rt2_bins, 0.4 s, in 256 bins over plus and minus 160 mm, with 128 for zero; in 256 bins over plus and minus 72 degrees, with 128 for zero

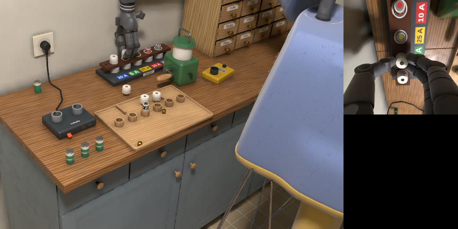R 816 -111 955, 0 1 -100, -93 36 0, 23, tips 0 -23 176, 15 22 177, -15 23 177. Camera -201 1221 1817, 41 -71 -57, -83 -55 9

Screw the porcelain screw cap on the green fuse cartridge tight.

0 126 127 128 128 128 54 242 128 128 128 128 128 128 128 128 128
